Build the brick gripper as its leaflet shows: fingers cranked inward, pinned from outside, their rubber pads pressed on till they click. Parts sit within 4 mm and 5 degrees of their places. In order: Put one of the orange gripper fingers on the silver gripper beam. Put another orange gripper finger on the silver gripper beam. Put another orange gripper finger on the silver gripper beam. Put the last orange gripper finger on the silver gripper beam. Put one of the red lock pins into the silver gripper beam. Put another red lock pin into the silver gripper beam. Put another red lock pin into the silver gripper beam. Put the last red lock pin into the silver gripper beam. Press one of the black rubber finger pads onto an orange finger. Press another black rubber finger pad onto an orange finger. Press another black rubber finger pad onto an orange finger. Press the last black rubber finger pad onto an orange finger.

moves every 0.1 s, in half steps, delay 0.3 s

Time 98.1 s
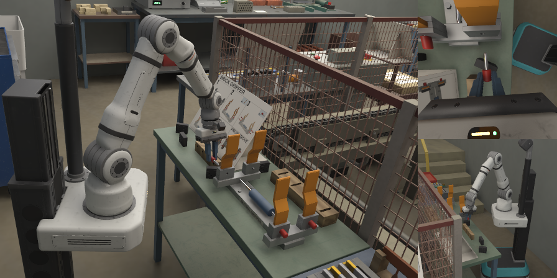C528 R520692570510598481412500453016e469568536

R502500499500500500500
hold
hold
R501500497
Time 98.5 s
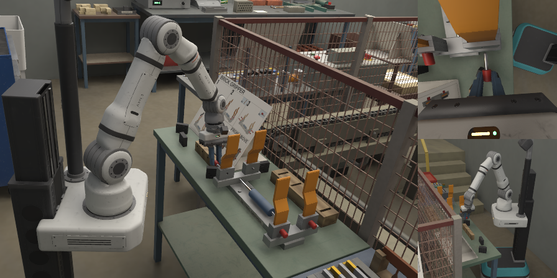C528 R522692567511597480411500454016e470568535

R505500496
R508500494
R509500491
R507500490
R505498491
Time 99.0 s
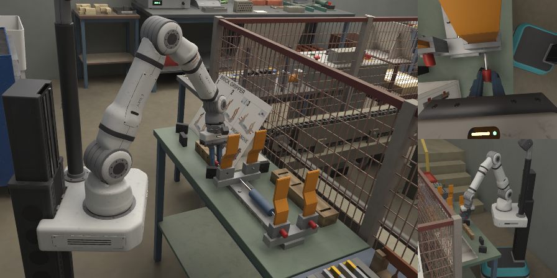C528 R523692566511597480411500454016e470568534

R504498489
R506500489
R506500489
R506500489
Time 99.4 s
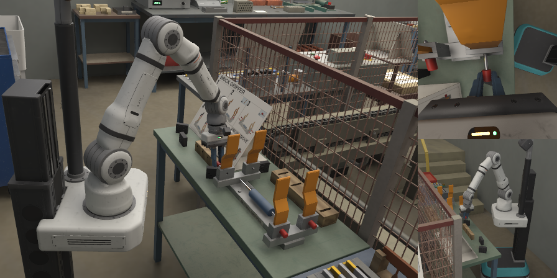C528 R524692564511597480411500454016e471568533

R504500489
R504500489
R506500489
R507500490
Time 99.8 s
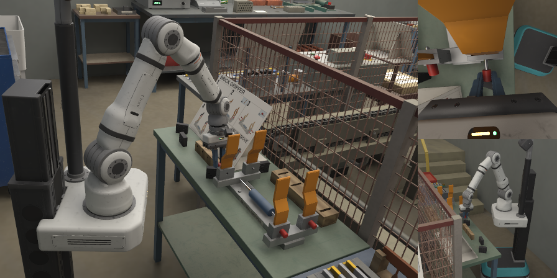C528 R525692561511597480411500454016e471568532

R507500490
R504500489
R504500489
R506500489
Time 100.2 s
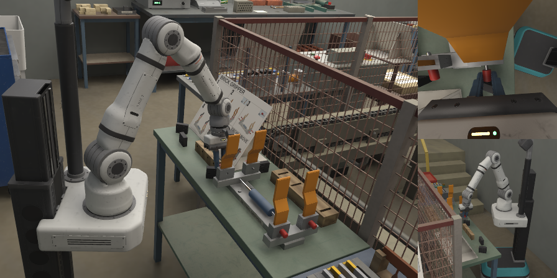C528 R526692560511597480411500454016e472567531

R507500490
R507500490
R506500489
R502500499500500500500
